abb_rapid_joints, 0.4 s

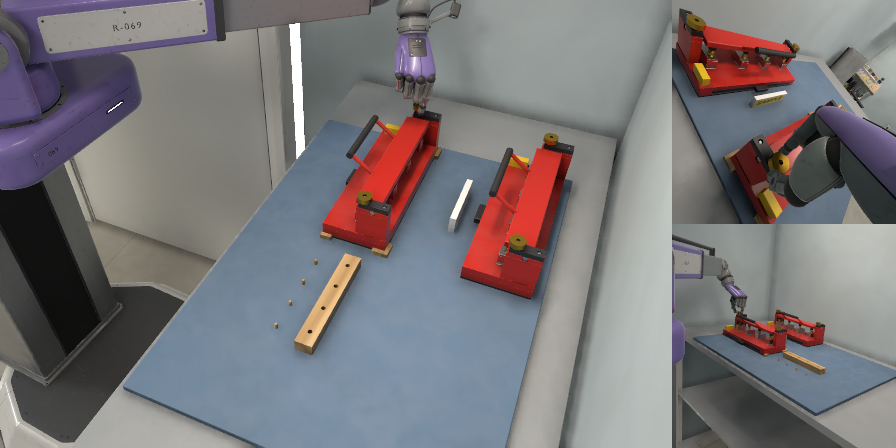R joints -49 87 256 -34 -98 106, 605 468 129, -1 2 -100, 51 -86 -2, 4, tips 15 30 122, 15 66 123, 7 33 74, -8 29 67, -16 31 59. Torso joints 668. Base. Camera 944 -554 820, -33 64 -69, 89 46 0
MoveAbsJ [-48.6,87.3,255.7,-34.5,-98.0,106.4], vmax, fine, tool0;
g_MoveTo 4.0;
Set_thumb [15.5,30.1,121.5];
Set_index [15.5,65.6,122.7];
Set_middle [6.6,32.7,73.8];
Set_ring [-8.0,28.8,67.4];
Set_little [-16.5,31.1,58.7];
Set_torso [668.1];
Set_base [0.0,0.0,0.0];

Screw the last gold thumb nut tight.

MoveAbsJ [-47.0,87.4,309.8,-26.7,-113.1,130.8], vmax, fine, tool0;
g_MoveTo 0.0;
Set_thumb [17.7,46.9,116.0];
Set_index [18.3,45.8,117.7];
Set_middle [6.6,32.7,72.0];
Set_ring [-7.9,29.1,64.1];
Set_little [-15.9,31.2,59.3];
Set_base [-0.1,0.0,0.0];
